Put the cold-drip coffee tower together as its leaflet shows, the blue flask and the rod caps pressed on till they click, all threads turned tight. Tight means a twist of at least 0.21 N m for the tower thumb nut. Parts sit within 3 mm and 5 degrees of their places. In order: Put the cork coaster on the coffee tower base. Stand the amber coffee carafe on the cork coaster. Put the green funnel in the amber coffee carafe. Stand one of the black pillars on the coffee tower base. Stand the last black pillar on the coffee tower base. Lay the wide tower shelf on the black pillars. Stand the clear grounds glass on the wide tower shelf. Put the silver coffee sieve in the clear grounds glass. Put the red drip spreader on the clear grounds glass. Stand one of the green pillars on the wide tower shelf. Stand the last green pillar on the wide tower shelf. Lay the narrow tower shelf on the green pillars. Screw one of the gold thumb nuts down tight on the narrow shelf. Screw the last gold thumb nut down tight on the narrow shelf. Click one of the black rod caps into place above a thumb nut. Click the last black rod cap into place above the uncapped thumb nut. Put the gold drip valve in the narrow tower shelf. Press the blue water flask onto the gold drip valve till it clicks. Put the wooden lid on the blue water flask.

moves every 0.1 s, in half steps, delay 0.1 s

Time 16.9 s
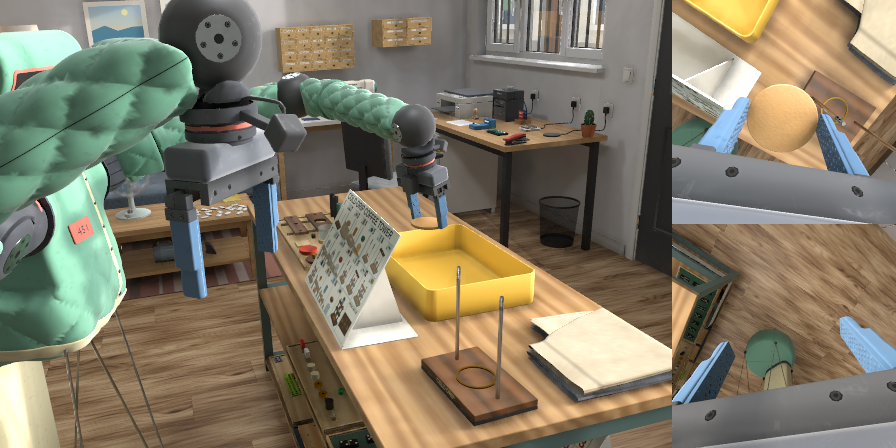C519 R473559392500600500455500411110e362559365 L550609563517598513558501418070e473550664

L542500401500506497500
L542500404
L542500407499502498500
L537502414
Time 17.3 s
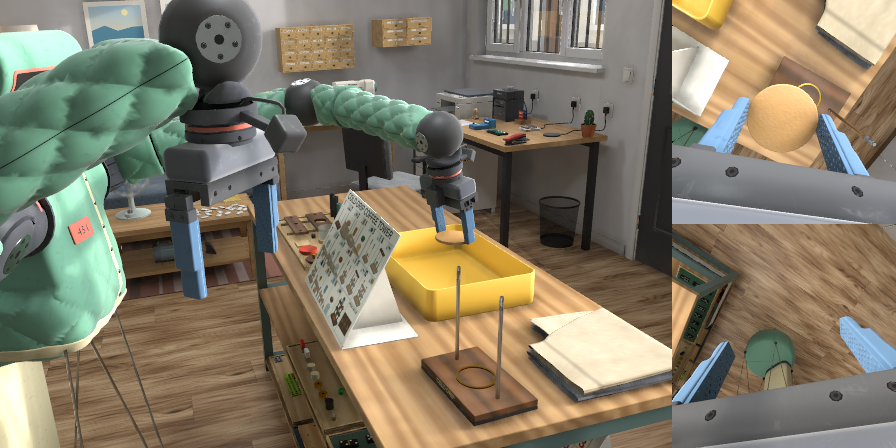C519 R473559392500600500455500411110e362559365 L559610541518598513555501417070e480552641

L532504426
L523508447
L516512466
L509512482
